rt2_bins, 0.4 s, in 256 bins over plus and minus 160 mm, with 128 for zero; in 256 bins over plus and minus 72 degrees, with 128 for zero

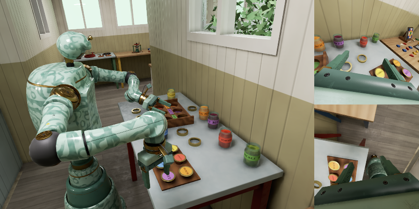R 391 -511 163, 0 1 -100, -85 -53 0, 78. L 517 -51 201, 82 -45 -34, -48 -88 0, 100. Base. Camera 337 -1038 662, 12 91 -40, 99 -16 -6

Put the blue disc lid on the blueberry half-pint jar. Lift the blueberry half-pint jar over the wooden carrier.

0 142 186 112 127 129 132 74 103 145 75 128 127 134 23 128 128 128
